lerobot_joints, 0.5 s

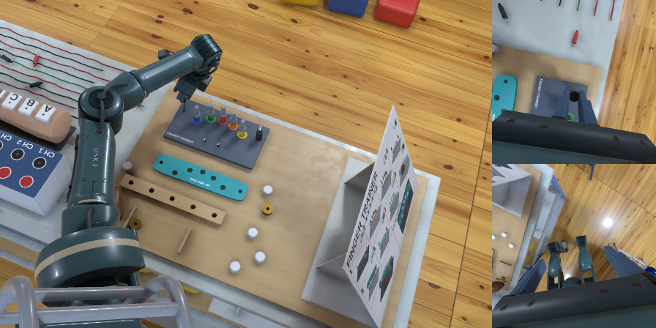R joints 118 37 -87 117 -61 97 -98, 335 -109 328, 0 0 -100, 0 -100 0, 110. L joints 78 81 -89 56 -103 88 -64, 328 721 107, -24 21 -95, 65 76 1, 16. Torso joints 353. Base. Camera 150 -115 1217, 21 45 -87, 95 -31 7
{"right_j1.pos": 117.8, "right_j2.pos": 37.2, "right_j3.pos": -87.0, "right_j4.pos": 117.2, "right_j5.pos": -61.0, "right_j6.pos": 96.9, "right_j7.pos": -97.6, "right_grip.pos": 100, "left_j1.pos": 78.4, "left_j2.pos": 80.6, "left_j3.pos": -89.2, "left_j4.pos": 55.7, "left_j5.pos": -102.5, "left_j6.pos": 87.6, "left_j7.pos": -64.0, "left_grip.pos": 15, "t1.pos": 352.7, "forward.pos": 0.0, "left.pos": 0.0, "turn_left.pos": 0.0}

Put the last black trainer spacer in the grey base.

{"right_j1.pos": 117.9, "right_j2.pos": 37.3, "right_j3.pos": -86.9, "right_j4.pos": 117.1, "right_j5.pos": -60.8, "right_j6.pos": 97.1, "right_j7.pos": -97.6, "right_grip.pos": 100, "left_j1.pos": 77.4, "left_j2.pos": 78.7, "left_j3.pos": -96.6, "left_j4.pos": 53.3, "left_j5.pos": -97.9, "left_j6.pos": 80.8, "left_j7.pos": -63.2, "left_grip.pos": 0, "t1.pos": 351.5, "forward.pos": 0.0, "left.pos": -0.1, "turn_left.pos": 0.0}
